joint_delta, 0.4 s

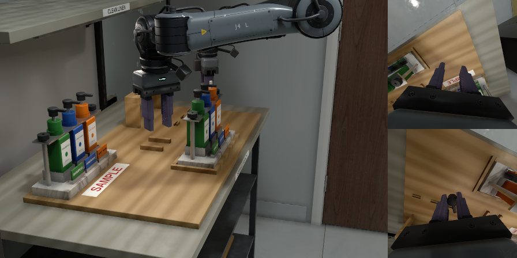R joints -20 3 1 97 -13 -76 -18, 295 -255 127, 0 -1 -100, -52 86 -1, 22. L joints -23 -5 19 111 -59 -87 1, 262 273 201, 0 0 -100, 62 79 0, 37. Torso joints 786. Base. Camera -142 1289 580, 28 -90 -34, -95 -30 0

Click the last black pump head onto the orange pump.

R470516458612334422350478 L499501499500500500501500
